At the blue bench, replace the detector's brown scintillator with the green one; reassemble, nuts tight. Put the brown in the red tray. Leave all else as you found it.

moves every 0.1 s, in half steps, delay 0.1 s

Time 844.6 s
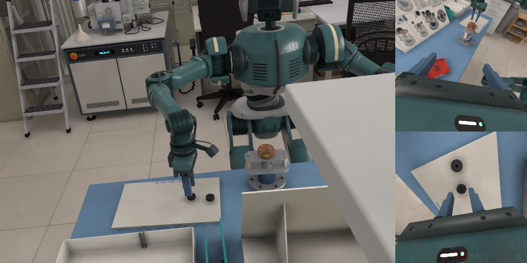C529 R475670472499600500485500401034e454617545 L612629511420547462459504591110e672658581

R499530498
R500516500
hold
hold
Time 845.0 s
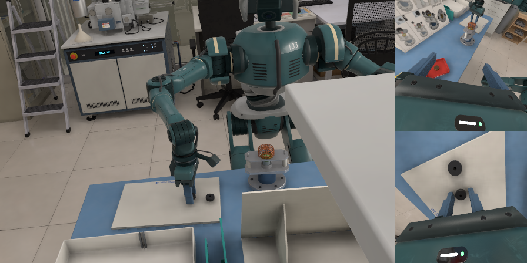C529 R475676472499600500485500401034e454620545 L612629511420547462459504591110e672658581

R500500500500500500486
hold
hold
hold
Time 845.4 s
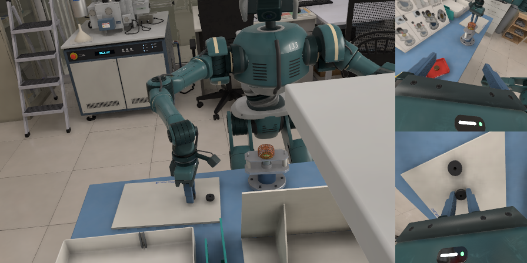C529 R475676472499600500485500401024e454620545 L612629511420547462459504591110e672658581

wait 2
R511472504500484500500e502482499
R526446509500464500500e500472503
R549434516500438500500e503468503
R565440523500416500500
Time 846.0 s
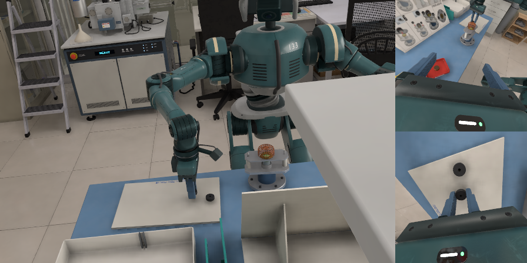C529 R477670473499600500497500400024e454617545 L612629511420547462459504591110e672658581

R573442526502402499500
R575442528502400499500
R576442526502402499500
R576442526499402498500
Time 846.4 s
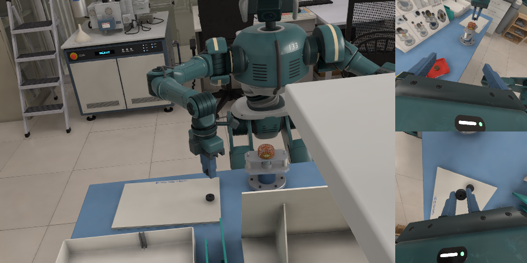C529 R492658478499600500559500420024e456612544 L612629511420547462459504591110e672658581

R575448525499400498500
R572456525500402500500
R572470525502406499500
R565484523502414499500
